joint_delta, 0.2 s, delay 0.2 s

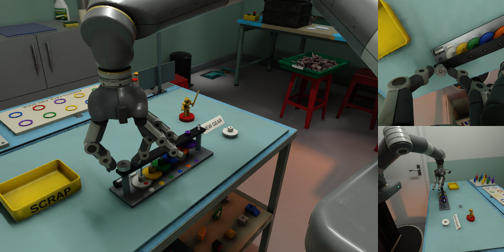R joints 25 63 79 105 -91 87 157, 530 248 114, 0 0 -100, -32 -95 0, 30, tips 0 -28 176, 30 125 157, 0 25 178, -30 119 162. Torso joints 733. Base. Camera 34 471 493, 68 -55 -49, -62 -79 3

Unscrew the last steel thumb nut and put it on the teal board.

R500500500500500500496478t500511497i500493506m500484495r500499500 B500500500
